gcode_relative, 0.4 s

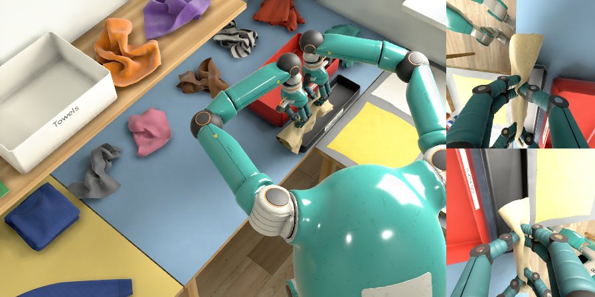R 532 -58 146, -17 -11 -98, -80 -56 21, 0, tips 0 -8 144, 12 7 145, -12 6 145. L 469 30 142, -16 -13 -98, 80 56 -20, 0, tips 0 5 144, 12 -8 146, -12 -7 145. Base. Camera -578 480 1614, 56 -11 -82, -24 -97 -4

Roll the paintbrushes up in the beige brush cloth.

T1 G91 G1 X-19.2 Y28.4 Z1.2 A-2.1 B3.6 C0.1 S0.0
T2 G91 G1 X-19.5 Y29.2 Z0.4 A-2.4 B3.6 C0.0 S0.0
